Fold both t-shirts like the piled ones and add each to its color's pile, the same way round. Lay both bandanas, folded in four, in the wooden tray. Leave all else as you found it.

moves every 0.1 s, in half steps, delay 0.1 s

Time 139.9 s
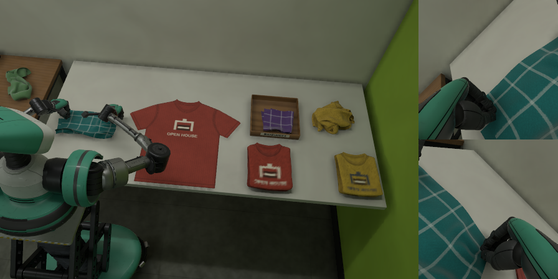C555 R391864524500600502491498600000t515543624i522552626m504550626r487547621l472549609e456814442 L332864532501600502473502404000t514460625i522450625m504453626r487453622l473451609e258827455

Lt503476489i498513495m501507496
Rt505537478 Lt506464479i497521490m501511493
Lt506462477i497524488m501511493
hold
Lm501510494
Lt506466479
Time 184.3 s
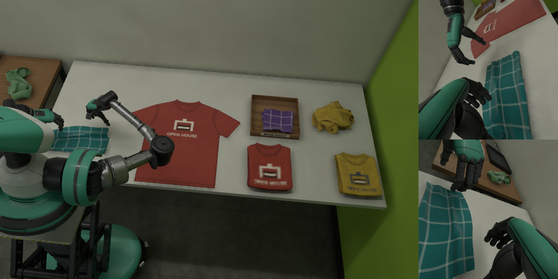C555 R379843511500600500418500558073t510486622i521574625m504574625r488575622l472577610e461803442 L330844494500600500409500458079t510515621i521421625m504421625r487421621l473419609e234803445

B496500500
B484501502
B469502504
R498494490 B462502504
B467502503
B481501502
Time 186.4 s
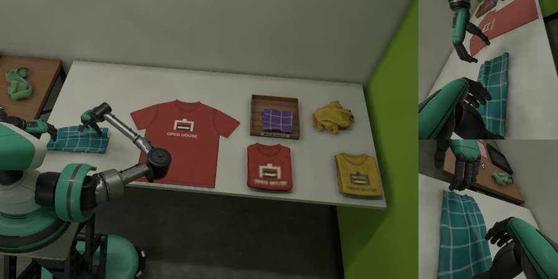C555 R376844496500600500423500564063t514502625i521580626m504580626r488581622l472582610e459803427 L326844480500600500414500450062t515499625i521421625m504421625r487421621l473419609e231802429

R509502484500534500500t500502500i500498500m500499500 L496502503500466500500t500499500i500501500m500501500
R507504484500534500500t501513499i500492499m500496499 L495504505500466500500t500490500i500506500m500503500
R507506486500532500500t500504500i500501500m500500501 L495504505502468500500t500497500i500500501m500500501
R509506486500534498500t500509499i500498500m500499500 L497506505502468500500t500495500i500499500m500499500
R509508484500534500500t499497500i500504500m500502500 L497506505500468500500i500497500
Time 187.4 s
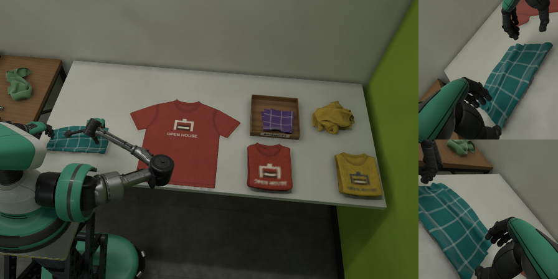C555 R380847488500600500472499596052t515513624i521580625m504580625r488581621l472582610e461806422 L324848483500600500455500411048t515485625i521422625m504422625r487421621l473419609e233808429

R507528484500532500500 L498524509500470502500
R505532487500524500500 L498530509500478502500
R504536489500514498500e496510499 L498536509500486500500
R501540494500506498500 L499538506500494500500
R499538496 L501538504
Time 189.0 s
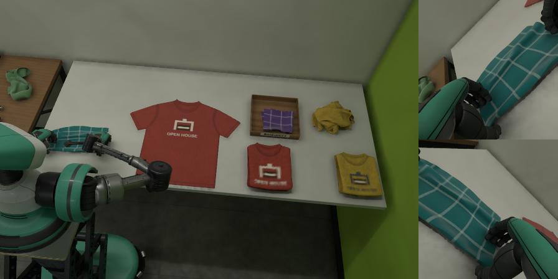C555 R382864483500600500495500600048t515515624i521578625m504578625r488578622l472581610e459813420 L323864486500600500477500403044t515483625i521424625m504424625r487424621l473422609e238816429

Rt500504500i500495500m500496500r500495500l500497500 Lt500495500i500505500m500505500r500505500l500505500
Rt500504500i500495500m500496500r500495500l500496500 Lt500496500i500505500m500505500r500505500
Rt500504500i500495500m500496500r500495500 Lt500495500i500505500m500505500r500505500l500505500
Rt500504500i500495500m500496500r500495500l500496500 Lt500495500i500505500m500505500r500504500l500505500
Rt500504500i500495500m500496500r500495500l500496500 Lt500495500i500505500m500505500r500504500l500505500
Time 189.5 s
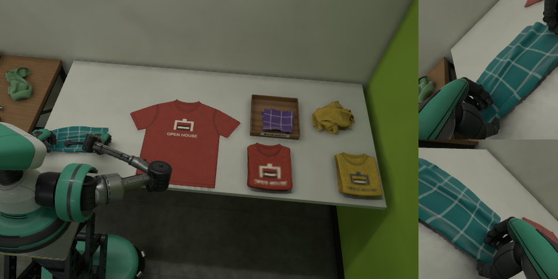C555 R382864483500600500495500600034t515522624i521570625m504571625r488571622l472576610e459813420 L323864486500600500477500403029t515476625i521432625m504432625r487432621l473429609e238816429

Rt500504500i500495500m500496500r500495500l500496500 Lt500495500i500505500m500505500r500504500l500505500
Rt500504500i500495500m500496500r500495500l500495500 Lt500495500i500506500m500505500r500504500l500505500
Rt500504500i500495500m500496500r500495500l500495500 Lt500495500i500506500m500505500r500504500l500505500
Rt500505500i500495500m500496500r500495500l500494500 Lt499494500i500506500m500505500r500504500l500505500
Rt500505500i500495500m500496500r500495500l500494500 Lt499494500i500506500m500505500r500504500l500505500
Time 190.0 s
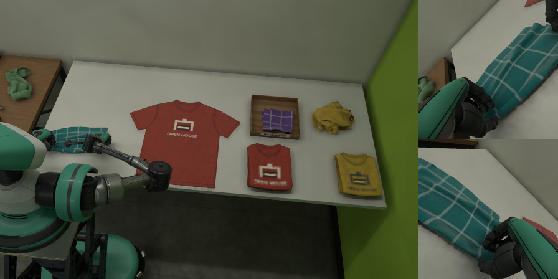C555 R382864483500600500495500600021t515527624i521562625m504565625r488563622l472568610e459813420 L323864486500600500477500403013t516469625i521440626m504440625r487438621l473437609e238816429

Rt500505500i500495500m500496500r500495500l500494500 L500500500t500494500i500506500m500505500r500504500l500505500
Rt500505500i500495500m500496500r500495500l501494500 Lt500494500i500507500m500505500r500505500l500505500
Rt500505500i500495500m500496500r500495500l501494500 Lt500494500i500507499m500505500r500505500l500506500
Rt500505500i500494500m500496500r500495500l500494500 Lt500493500i500507498m500505500r500505500l500506500
Rt500505500i500494500m500496501r500495500l500494500 Lt500493500m500505500r500505500l500506500
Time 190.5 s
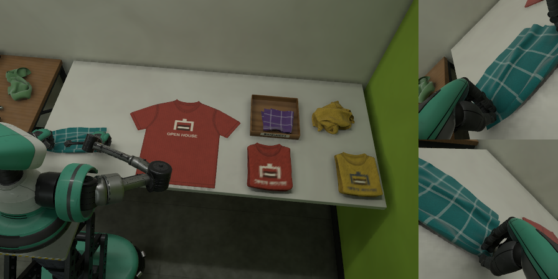C555 R382864483500600500495500600007t515535625i521555626m504559625r488555622l473558610e459813420 L323863486500600500477500403000t515460625i521449626m504448625r487445621l472445610e238816429

Rt500505500i500493499m500495500r500495500l500494499 Lt500493499m500505500r500505500l500505500
Rt500506500m500495500r500495500l500494499 Lt502482493i498511496m500506498r500506500
Rt500507500m500494500 Lt504466485i497518492m501509495
Rt500508499m500494500 Lt506456475i496525487m501513492
Rt500504498m500493499
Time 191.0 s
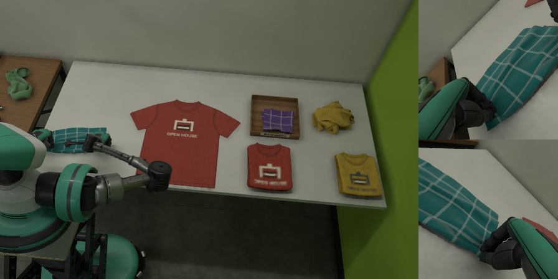C555 R382864483500600500495500600000t514538626i521551626m504552626r488548622l472550609e459813420 L323864486500600500477500403000t513454624i522450625m504452625r487453622l472451610e238816429

Rt502521493i499490496m500495497 Lt507461477
Rt504536484i498482492m501492494
Rt506546475i497476488m501489493
Rm501488493
hold
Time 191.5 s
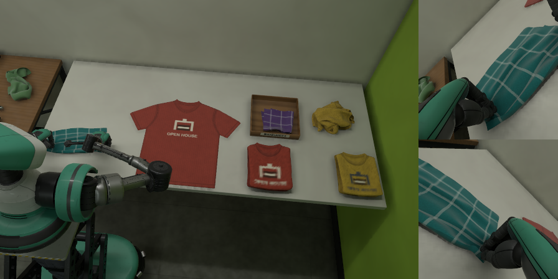C555 R382864483500600500495500600000t514542625i521550626m502551626r488547622l472549609e459813420 L323864486500600500477500403000t515452624i523451625m506452625r487453622l472451610e238816429

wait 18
L500498500t505468482i496519491m499509495r500497501l499497500
L500496500t502492495i498503497m499494499r499488501l497488502
L500494500t501522501i500482501m499478501r499473501l498475501
L500494500t502531502i499475500m499474501r499473500l501475500
L500494502t502527502i501478500m500481501r501483499
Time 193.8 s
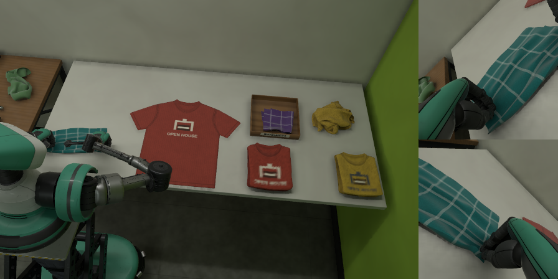C555 R382864483500600500495500600000t513542625i521550625m502551626r488547622l472549609e459813420 L323863486500600500477500403005t515460624i522441626m504439625r486434623l470433611e238816429

L500494502t500518500i499487499m500488500r501492499l502492499
Li499495499l501495499
L500494500
L500494500
L500494502
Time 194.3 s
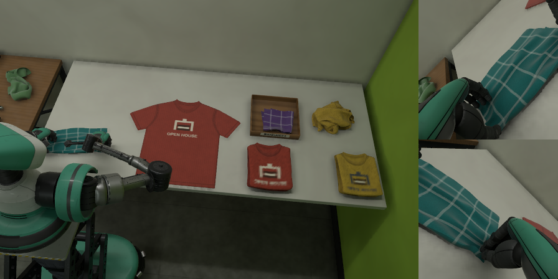C555 R382864483500600500495500600000t513542625i521550625m502551626r488547622l472549609e459813420 L323862486500600500477500403047t515484625i521422625m504422626r487421622l473419609e238815430

L502496502
L503496504
L501496504
L501498504
L501498504
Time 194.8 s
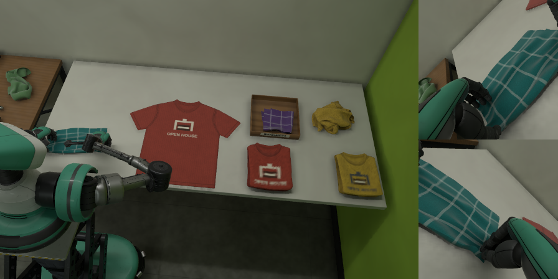C555 R382864483500600500495500600000t513542625i521550625m502551626r488547622l472549609e459813420 L324861487500600500477500403048t515485625i521422625m504422626r487421622l473419609e238815430

L503500504
hold
L500500502
hold
hold
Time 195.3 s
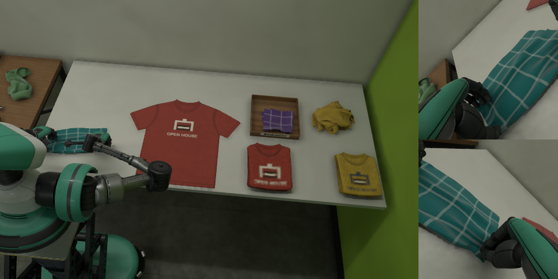C555 R382864483500600500495500600000t513542625i521550625m502551626r488547622l472549609e459813420 L324861488500600500477500403048t515485625i521422625m504422626r487421622l473419609e239816431

L499500496t500496499i500503500m500504499r500503500l500502500
L499500494t500494499i500502500m500502499r500504500l500504500
L498500490t500487498i500505499m500503499
L496502491t500499500i500501500m501500500
L496504491t500494500i500504500m500503500
L496504491t500505501i500500501m500501501
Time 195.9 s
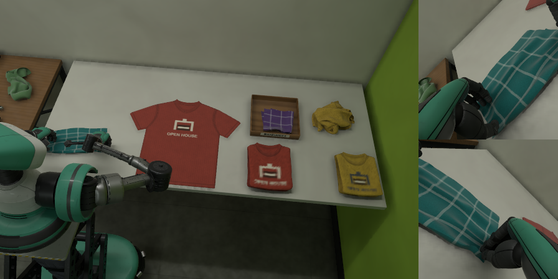C555 R382864483500600500495500600000t513542625i521550625m502551626r488547622l472549609e459813420 L323861486500600500477500403035t515476623i521426625m504425625r487425622l473423609e238815430

L498506492
L499510496m500499500
L500512498
L500512498
L500510498
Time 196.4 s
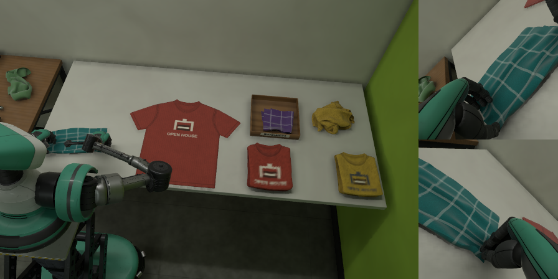C555 R382864483500600500495500600000t513542625i521550625m502551626r488547622l472549609e459813420 L323863485500600500477500403039t515480624i521426626m504426625r487425622l473423609e237815429

L500508500
L500506500
L500506500
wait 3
Li500499499
Lt500495500i500505500m500505500r500506500l500504500
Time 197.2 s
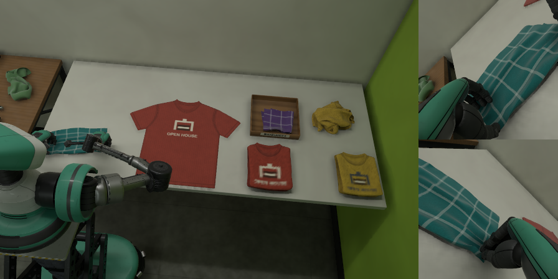C555 R382864483500600500495500600000t513542625i521550625m502551626r488547622l472549609e459813420 L323865485500600500477500403040t515481624i521426625m504426625r487425622l473423609e237816428

hold
Lr500506500l500504500
Lt500496500i500505500m500504500r500506500l500504500
Lt500496500i500506500m500504500r500506500l500504500
Li500506500m500504500r500506500l500505500
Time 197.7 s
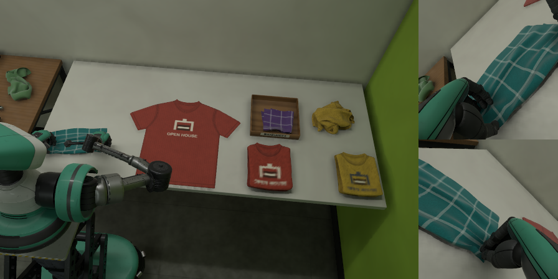C555 R382864483500600500495500600000t513542625i521550625m502551626r488547622l472549609e459813420 L323864485500600500477500403029t515476624i521432626m504432625r487434622l473429609e237816428

Lt500496500i500506500m500504500r500506500l500505500
L500506498500500500500t500496500i500506500m500504500r500506500l500505500
Lt500496500i500506500m500504500r500506500l500505500
Lt501495500i500506499m500504500r500506500l500505500
Lt501495500i500507499m500504500r500506500l500506500
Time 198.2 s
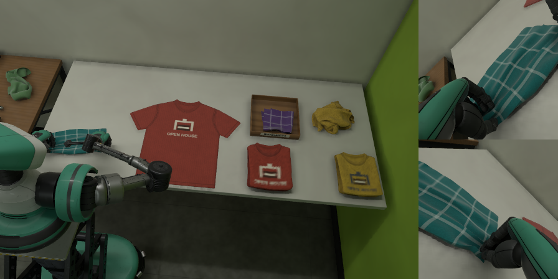C555 R382864483500600500495500600000t513542625i521550625m502551626r488547622l472549609e459813420 L323864485500600501477501403016t514471624i521441626m504438625r487444622l473436609e237816428

Lt500495500i500506500m500504500r500506499l500506500
L498506500t500495500i500505500m500504500r501506499l500506500
Lt500494500i500506500m500504501r501505500l500506500
Lt500494500i500507499m500505500l500506500
Lt500493500m500506500l500506500
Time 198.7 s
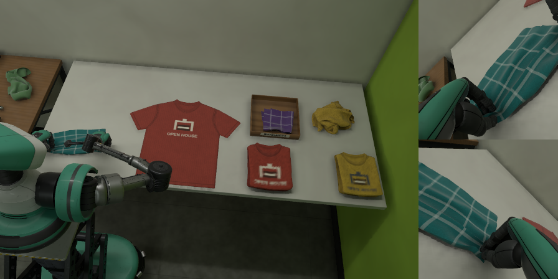C555 R382864483500600500495500600000t513542625i521550625m502551626r488547622l472549609e459813420 L323864485500600501477501403005t515466625i521448626m504444626r488452622l472446610e237816428

Lt500498499m500506499
Lm500507499
Lm500506499
Lt502479494i499509497m500503498
Lt504464486i498516493m501506496
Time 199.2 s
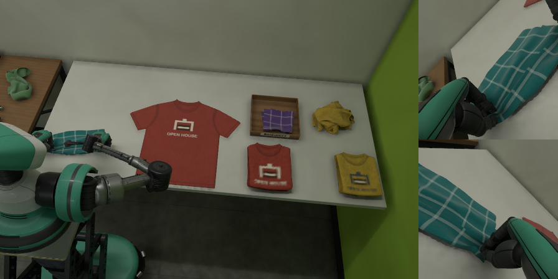C555 R382864483500600500495500600000t513542625i521550625m502551626r488547622l472549609e459813420 L323864485500600501477501403001t515467625i521452625m504451626r488453622l472451610e237816428

Lt506455477i497522489m501509494
hold
hold
hold
R500490502 L498494500
R500476502 L498480502
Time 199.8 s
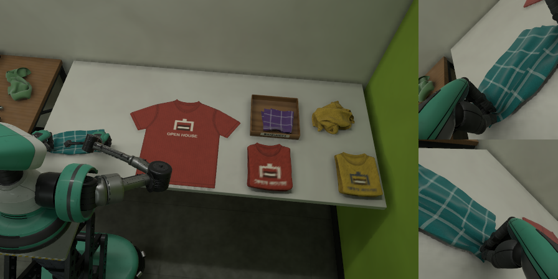C555 R382864483500600500495500600000t513542625i521550625m502551626r488547622l472549609e459813420 L323864484500600501477501403000t514464625i521451625m503449625r488453622l472451610e237816428

R501460504 L499458506
R501450504 L500440508
R504444507 L501434514502500500500
R505440513502500502500 L502436518
R504440520504500501500e503476514 L503440526504500499500
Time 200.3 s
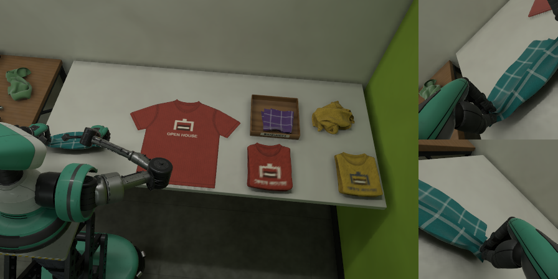C555 R382852485500600501495499600000t513542625i521550625m502551626r488547622l472549609e460810422 L323852487500600501477501403000t514464625i521451625m503449625r488453622l472451610e237813431

R503442526506500501500 L503442532506500499500
R504444530508500500500 L503444536508500498500e509484523
R505448534508500500500 L502448540508500498500
R508450537508500500500 L503452544508500498500
R507454542508500500500 L504456546508500498500
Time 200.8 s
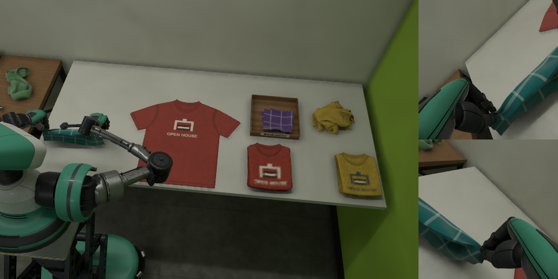C555 R383838492500600507495493600000t513542625i521550625m502551626r488547622l472549609e460805425 L324838496502600507477507403000t514464625i521451625m503449625r488453622l472451610e239810436

R507460545508500500500 L505460552508500498500
R506464548508500500500 L505466554508500498500
R506470550506500501500 L506470558508500498500
R507472554506500501500 L504472558508500498500
R506476558506500501500 L504476560
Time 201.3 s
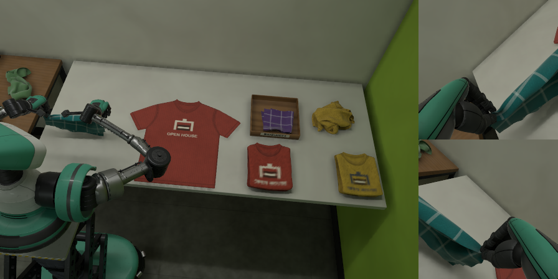C555 R385829505500599513495487599000t513542625i521550625m501551626r488547622l472549609e458802429 L325829510503599513477513404000t514464625i521450625m503449625r488453622l472451610e244809443

R506480558506500501500 L504478560505498497500
R505484554506500501500 L506484556
R506490548e489492517 L504488550504500499500
R503492536 L504494538
R503496526 L503496526504500499500
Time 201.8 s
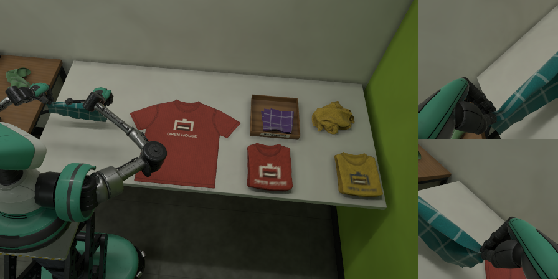C555 R387825519499599517495483598000t513542625i521549625m501551626r488547622l472549609e453801435 L326825524504599516477516404000t514464625i521450625m503449625r488453622l472451610e250809449

R500496512502500502500 L500498512
R501498504 L501498504
hold
hold
hold
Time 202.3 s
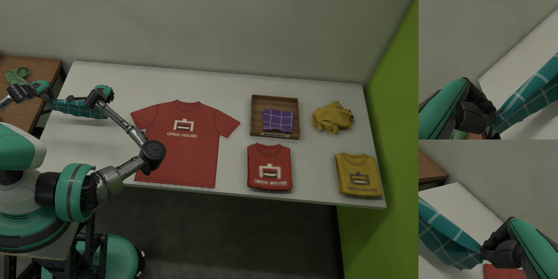C555 R387825521499598517495483598000t513542625i521549625m501551626r488547622l472549609e453801436 L327825527504598517478517404000t514464625i521450625m503449625r488453622l472451610e252809450

hold
hold
hold
hold
hold
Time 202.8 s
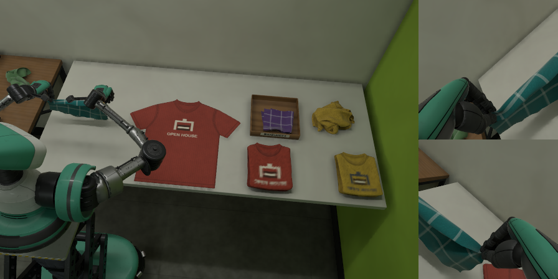C555 R387825521499598517495482598000t513542625i521549625m501551626r488547622l472549609e453801436 L327825527504598517478518404000t514464625i521450625m503449625r488453622l472451610e252809450

hold
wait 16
R500500500 L500502500
R500510502 L500510502
R501520504 L499520506e498500498
R501536504 L499534504
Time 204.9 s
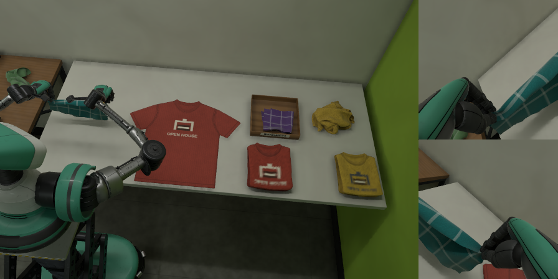C555 R387825522499598518495482598000t513542625i521549625m501551626r488547622l472549609e453801436 L327825527504598517478518404000t515464625i521450625m503449625r488453622l472451610e252809450

R500544500 L498544500
R499542484 L498542482
R497530466 L497528464
R496520452 L496520452
R495518448 L495518448
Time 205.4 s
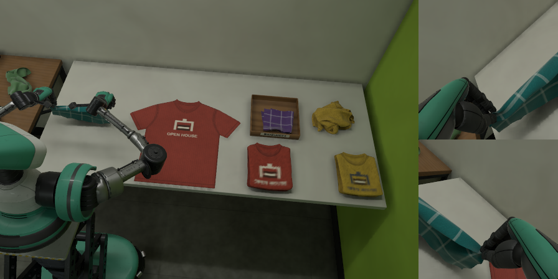C555 R387835519499598517495483598000t513542625i521549625m501551626r488547622l472549609e454805433 L326835525504598517478518404000t515464625i521450625m503449625r488453622l472451610e249812447

R496518450 L496518450
R496522452500502498500e516502478 L496522452
R496522454e518502478 L496524452
R496524454e516504478 L494522452
R496524454 L496524452
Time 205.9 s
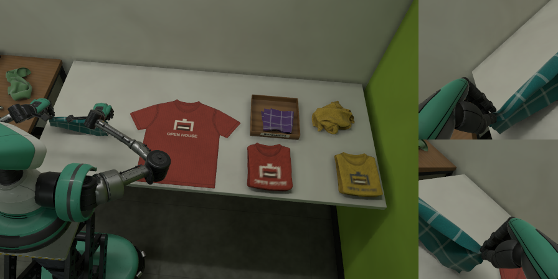C555 R386840506499598518496482598000t513542625i521549625m501551626r488547622l472549609e458806427 L325840512504598517478518404000t515464625i521450625m503449625r488453622l472451610e244813440

R496526454 L496524454
R496528454 L496528454
R497532456 L497530456
R495532458 L495532458e483496477
R496534460 L496532460
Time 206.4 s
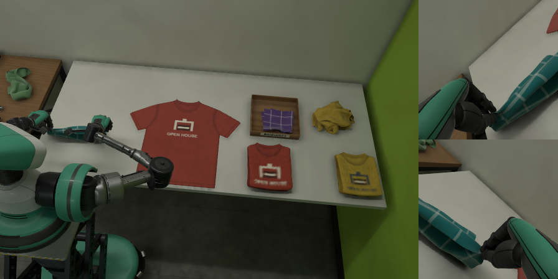C555 R385846494499598518496482598000t513542625i521549625m501551626r488547622l472549609e461808421 L324847500504598517478518404000t515464625i521450625m503449625r488453622l472451610e239814433

R496534460 L496534460
R498536460 L498536460
R498536460498500498500 L496536460496500501500
R496536462496500499500 L496536462495500503500
R497534468494500499500 L497534468493500504500
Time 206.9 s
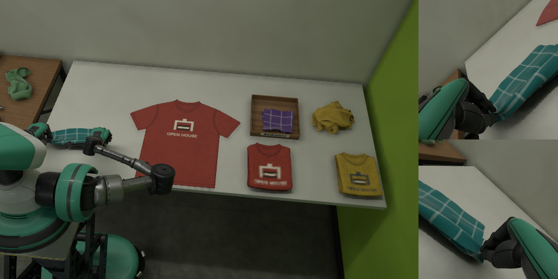C555 R384855484499599517495483598000t513542625i521549625m501551626r488547622l472549609e463811415 L323855490504599516477517404000t515464625i521450625m503449625r488453622l472451610e235814427

R496530472492500500500 L498530472492500502500
R498524480492500500500 L497522478492500502500
R499516486494500499500 L497516486494500501500
L499508494
R499502496
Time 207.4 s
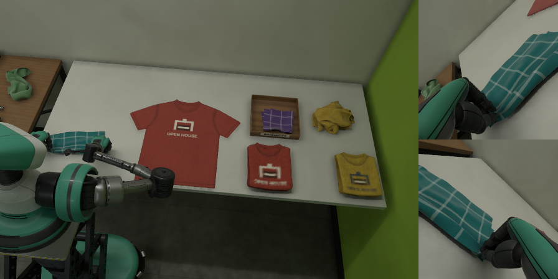C555 R383862478500599511495489599000t513542625i521550625m501551626r488547622l472549609e463813413 L323862483502599511477511403000t515464625i521450625m503449625r488453622l472451610e235815425

hold
hold
R500500498498500500500t507540477 L500500498m502510494
R500502498t505528486i498488494m503495496r499506501l499505501 L499500496498500500500t504470486i499513494m501503497r499493501l498494501
R500502498496500501500t503501497i500507500m502511500r499513501l498513502 L499502496496500501500t501495496i500494499m500489499r499484501l498484501
R499502496t502481500i501519501m502515500r499522500l499520501 L499500496t500514500i500481501m499482501r499477500l500479500
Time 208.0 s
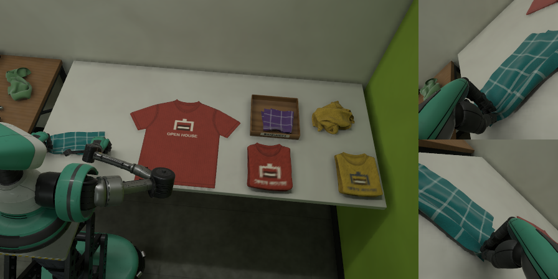C555 R383863477500600510495490599000t513543625i520550626m502552626r487549622l472551609e463813413 L323863482502600510477510403000t515463625i521450626m505448625r488452622l472450610e235815425

R499500496498500500500t503477500i502521499m501517499r500517500l501519499 L499500496496500501500t500518500i499479499m500485500r501483500
R499500496498500500500t501478501i501518499m501514500r501508499l502512499e501494506 L501500496t500519501i499482499m500488500r501491499l501493499
Rt500491500i500507499m500507500r501505499l502506499e501492506 Lt500507500i500493499m500495500r500495499l501494499
Rt500498500i500501500l501502500 Li500499500
Rt500501500i500498500 Lr500498500
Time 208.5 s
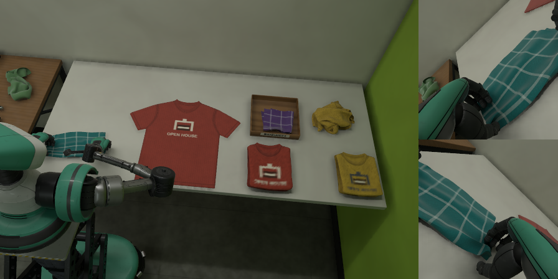C555 R383863476499600508495492600039t515520624i521574625m504573625r487569622l472574609e463812414 L323863481502600507477507403037t515480624i521426625m504428625r488429622l472428610e235816425

hold
R500498500t500497500i500503500m500503500r500504500l500504500 L500498500t500503500i500497500m500497500r500497500l500497500
R502486498t500492500i500509500m500509500r500510500l500509500 L498486498t500508500i500492500m500491500r500491500l500493500
R504470497t500487500i500513500m500513500r500514500l500511500 L498470498t500513500i500487500m500487500r500487500l500489500
R502450500498498500500 L498452498500504500500
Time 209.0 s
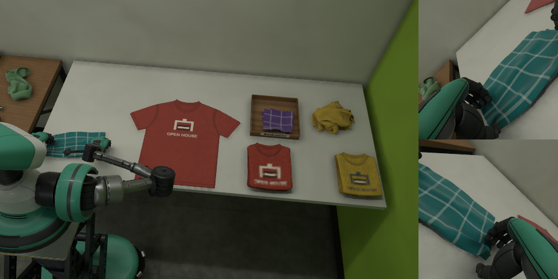C555 R383861476499600508495492600048t515516624i521579625m504579625r487579621l473581610e463812414 L322861481502600507477507403048t515484624i521422625m504421626r487421622l473420609e235815425

R500440502498492498500r500505500 L502442498498508500500
R499438515498482498500l500502500 L502442500498518500500
R499448525498472498500l500502500 L505452503498528502500l500499500
R498460531498466500500 L506464507498534502500
R497470533498464500500 L508474507498534500500l500499500e489468504
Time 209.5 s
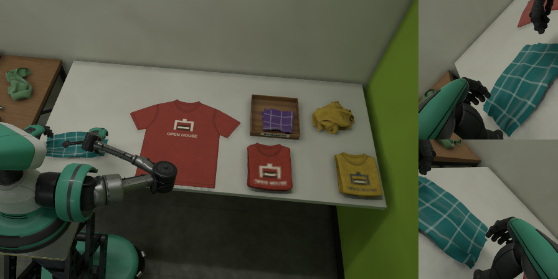C555 R383848479500600506481494598064t515507624i521586625m504586625r487587621l472589609e465806416 L323849481502600506463506407064t515493624i521414625m504414625r488413622l473412609e233809427

R495478534498464500500 L506480509498534500500l500499500
R495482534496464501500 L506484509496536501500
R495486534498466500500 L506488509498536500500
R493488534498466498500 L508490509498534500500
R493490534498464498500 L508492509498534502500
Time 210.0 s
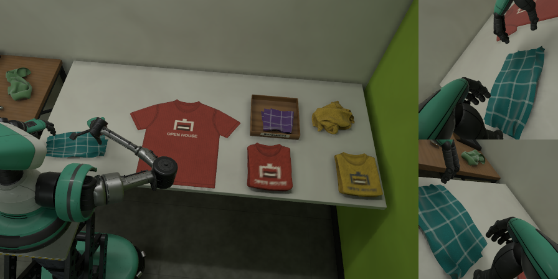C555 R382843488499600503452497588064t515507624i521586625m504586625r487587621l472589609e465802418 L325844484502600503436504423064t515493624i521414625m504414625r488413622l473411609e231804428

R493490536498464500500e489490525 L508494509498536502500
R495494536498464500500 L510496508498536502500
R493494534500466498500 L508496509498534502500
R492496530500468498500 L508498509498530502500
R494496528500472500500 L506498507498528500500
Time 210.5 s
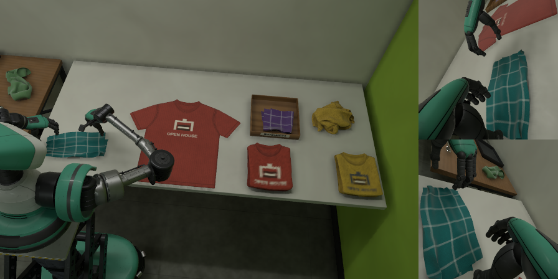C555 R380842497500600501427499569064t515507624i521586625m504586625r487587621l472589609e462801425 L327843486501600501416501446064t515493624i521414625m504414625r488413622l473411609e233804431

R496498521500478500500 L505500505498522500500
R497498515500486500500 L505498503500514500500
hold
R500500502500498500500 L500498500500502500500
hold
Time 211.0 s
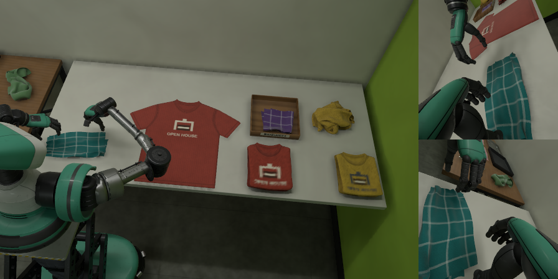C555 R379842501500600500419500558064t515507624i521586625m504586625r487587621l472589609e458801429 L328843487500600500409500458064t515493624i521414625m504414625r488413622l473411609e235805434

R500500500
L502500500
R491498498500494500500 L505500497500502500500
R483500495500486500500 L512500491500506500500
R471502496500476500500 L521502485500512500500
R462504496500470500500 L528502480500514500500
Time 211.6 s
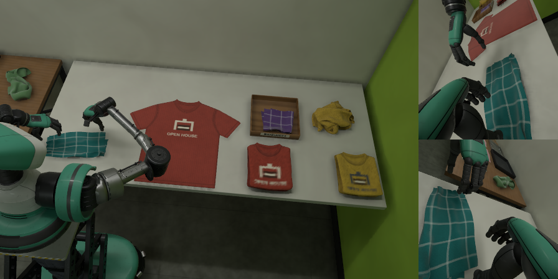C555 R378842501500600500416500554064t515507624i521586625m504586625r487587621l472589609e457802430 L329843486500600500408500460064t515493624i521414625m504414625r488413622l473411609e235805434

R458504494500466500500 L532504479500514500500
R458506494502466502500 L534506479502516500500
R456510495502466502500 L534510479502516500500
R456514495500466502500e465506528 L537510480500516498500
R456518495500466500500 L537514482500514498500
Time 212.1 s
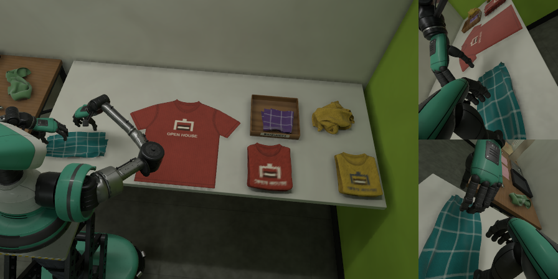C555 R368843500499600501404499528064t515507624i521586625m504586625r487587621l472589609e450804437 L337845481500600501404501472064t515493624i521414625m504414625r488413622l473411609e239809438

R456520497500468500500 L537518482500514500500
R458524496500470500500 L539522482500514500500
R461528498500474502500 L540524486500514500500
R467534499500478500500 L534532489500510500500
R471538500500484500500 L529536492500508500500
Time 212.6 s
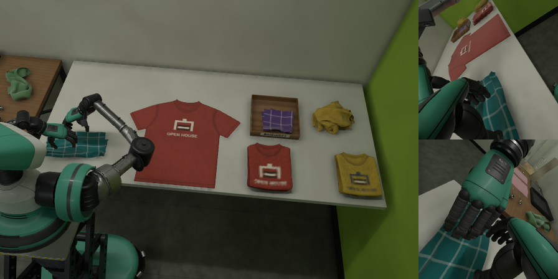C555 R357849499499600500400499501064t515507624i521586625m504586625r487587621l472589609e440807443 L347849477501600500401501485064t515493624i521414625m504414625r488413622l473411609e246813442

R478538501500488500500 L521536494
R484534501500492500500 L518532496502504498500
R490524500500494500500 L512526498
R496518499 L508518498500502500500
R498508498 L504510499
